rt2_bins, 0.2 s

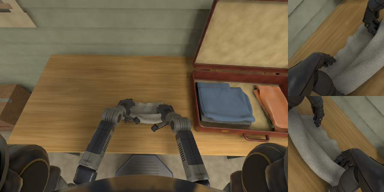R 386 -96 816, 4 0 -100, 95 31 4, 58, tips 15 7 124, 21 80 125, 4 80 125, -12 81 122, -28 84 109. L 411 92 818, 1 0 -100, -95 30 -2, 96, tips 15 11 123, 21 -104 124, 4 -104 125, -13 -105 122, -28 -103 103. Base. Head 1 60. Camera 98 1 1560, 50 1 -87, 2 -100 0

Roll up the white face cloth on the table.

0 129 127 128 128 130 128 74 128 127 129 128 134 128 128 134 128 128 132 128 128 131 128 128 128 128 128 128 128 0 128 128 128 128 128 128 128 128 128 128 128 128 128 128 128 128 128 128 128 128
